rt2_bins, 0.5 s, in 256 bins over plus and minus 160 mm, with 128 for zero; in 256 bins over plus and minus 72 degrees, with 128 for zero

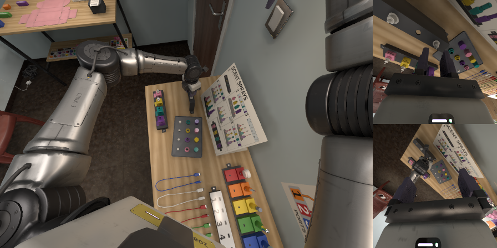R 641 44 591, 22 10 -97, 0 -100 -10, 94. L 605 167 168, 1 -1 -100, -55 -84 0, 28. Base. Head 24 69. Camera 211 22 749, 33 15 -93, 40 -91 0

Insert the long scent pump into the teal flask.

0 128 128 128 128 128 128 0 129 127 119 128 129 128 180 128 128 128 128 128
